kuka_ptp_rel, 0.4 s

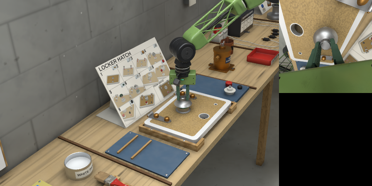R joints -5 53 69 0 58 119, 1052 82 95, 0 0 -100, 91 -42 0, 28. Torso joints 644. Base. Camera 1587 1500 979, -20 -85 -48, -96 27 -7

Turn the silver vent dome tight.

PTP_REL {A1 -0.01, A2 -0.03, A3 0.10, A4 -0.05, A5 -0.20, A6 35.23}
GRIP(22.7)
